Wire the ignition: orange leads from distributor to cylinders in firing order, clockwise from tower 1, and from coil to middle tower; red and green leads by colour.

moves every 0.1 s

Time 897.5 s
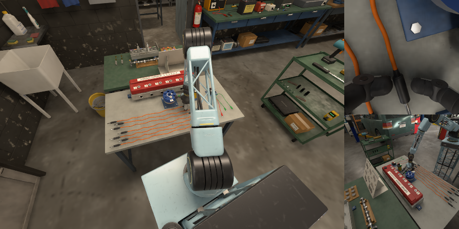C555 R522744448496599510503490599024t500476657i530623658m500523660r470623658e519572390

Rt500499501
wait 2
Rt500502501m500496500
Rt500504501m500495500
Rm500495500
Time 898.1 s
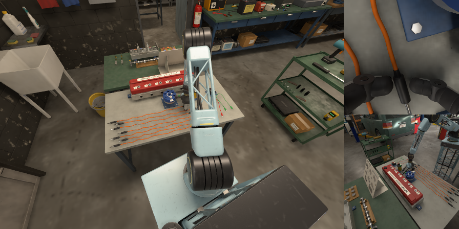C555 R522744448496599509503491600020t500477657i530623658m500520660r470623658e518572390

Rm500495500
R501503501t500503501m500495500
Rt500499501m500499500
Rt500505498i500499500m500488494r500499500
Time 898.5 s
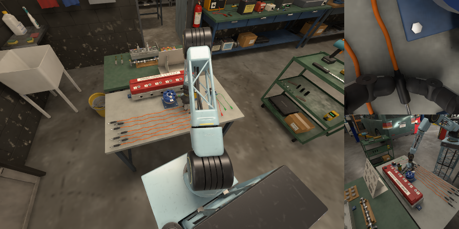C555 R522744448496599510503490599013t500480657i530623658m500516661r470623658e519572390

Rt500513494i500496503m500477486r500496503
Rt500519490i500493505m500470479r500493505
Ri500494505r500494505
R500495501t500518490i500496503m500471480r500496503
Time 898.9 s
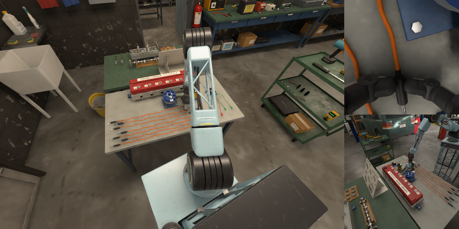C555 R522745448496599510503490599008t500481656i530612668m500513659r470612668e519572390

R500483500t500518490i500498502r500498502e495487493
R500467500500505500500i500498501r500498501
R501452498500513500500
R503446499500522500500t500518489i500497502r500497502
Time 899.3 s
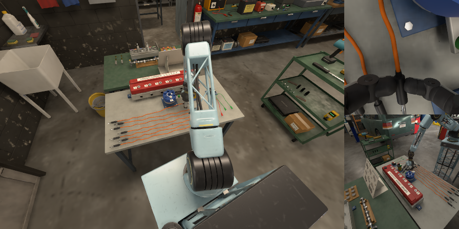C555 R522733448496599511510490599008t500482656i530608670m500513659r470608670e515563385

R505447498500530500500i500495503r500495503
R506453499500534500500
R508457501500535500500
R510461503500535500500i500498501r500501499
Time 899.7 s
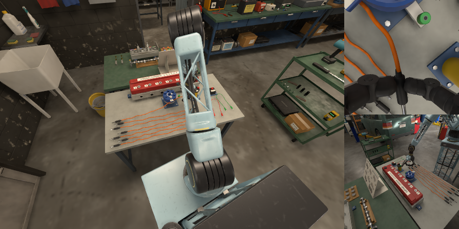C555 R525714447501599512551490585008t500482656i530604673m500513659r470602674e503551375

R510465506500535499500
R509469508501535500500i500498501r500498501
R508472509504533502500i500497501r500497501
R509475510508532505500
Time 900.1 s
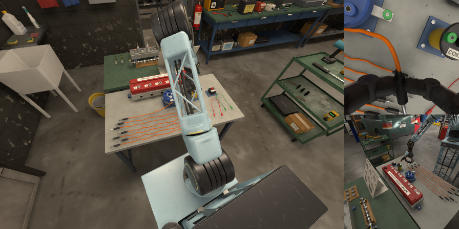C555 R529701450505599512585489552008t500482656i530601674m500513659r470600674e493548369

R510477512512530506500i500497501r500497501
R509480515515529506500i500496502r500497501
R509482518518527504500
R507486518518523503500i500496501r500498501
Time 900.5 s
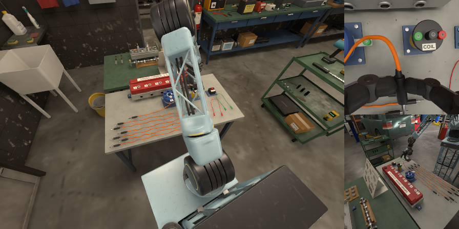C555 R532693456505595529599491512008t500482656i530597676m500513659r470596676e495542365

R505490515516517501500
R505494513513512500500
R504495512512510500500
R503495511511509500500
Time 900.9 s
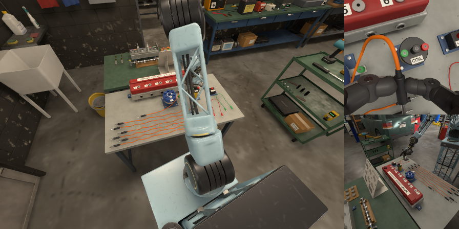C555 R534690462512588545599492490008t500482656i530594676m500513659r470595676e502538363

R503497508509507499500
R501497507507505499500e546494501
R500498508506503499500e544497502
R501497508506503500500e537499502
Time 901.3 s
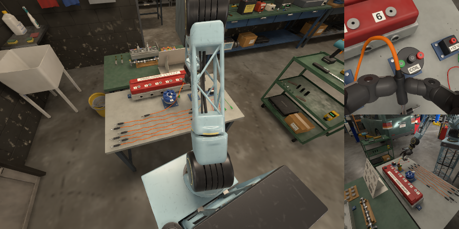C555 R535688466517583553598492481008t500482656i530594676m500513659r470595676e518536363

R501498508506502500500e528502503
R501498507507503499500e521502503
R501498507507503499500
R501498507506503499500
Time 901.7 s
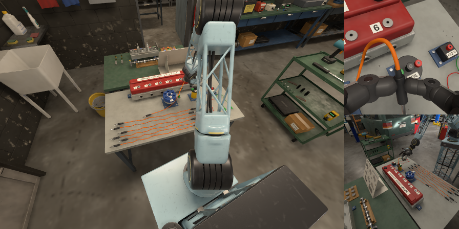C555 R536687469520578560597493476008t500482656i530594676m500513659r470595676e526537364

R500498507506503499500
R501499510509502499500
R502499518515500497500
R505499526520499496500
